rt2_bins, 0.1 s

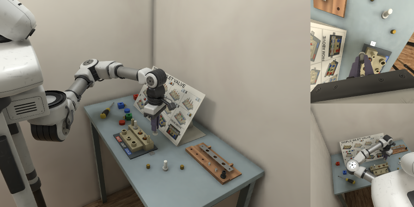R 629 -60 103, 0 0 -100, -87 -50 0, 12. Base. Camera 208 -751 646, 46 75 -47, 86 -51 1

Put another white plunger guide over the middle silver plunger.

0 121 141 131 128 128 128 239 128 128 128
